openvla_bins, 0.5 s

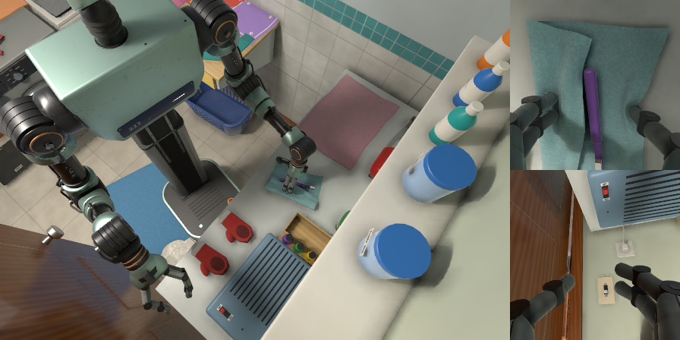R -202 332 752, 50 78 38, 76 -60 24, 45, tips 0 -32 145, 12 31 146, -12 30 146. L 153 42 1215, -6 49 87, 40 -79 47, 81, tips 0 47 146, 12 -51 147, -12 -51 147. Base. Camera 2033, 0 -37 -93

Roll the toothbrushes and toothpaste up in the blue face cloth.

128 128 128 128 128 128 92 128 128 128 128 128 128 128 128 128 128 128 127 128 128 128 166 128 130 128 128 128 128 128 127 128 128 128 128
